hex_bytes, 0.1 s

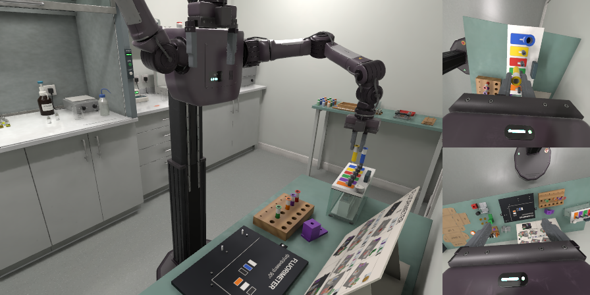R -19 53 679, 0 100 0, 74 0 68, 110. L 528 385 955, 0 100 0, 79 0 -61, 20. Base. Camera 639, 1 38 92, 100 -2 0

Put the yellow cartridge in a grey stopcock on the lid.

80080080080080080000087D83580480A7F17E4E70800800800
